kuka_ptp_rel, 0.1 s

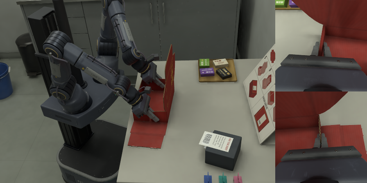R joints -13 23 -11 108 -15 14 -6, 556 -173 847, 59 19 -79, 30 -95 0, 2. L joints -52 35 -16 104 -55 53 92, 482 47 865, 52 31 -80, 37 -92 -11, 15. Torso joints 362. Base. Camera 1131 -1152 1885, -44 66 -61, 87 48 -10

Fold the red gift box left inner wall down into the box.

R: GRIP(0.1)
L: PTP_REL {A1 0.03, A2 0.22, A3 -0.07, A4 0.13, A5 -0.13, A6 -0.27, A7 0.27}
L: GRIP(12.5)
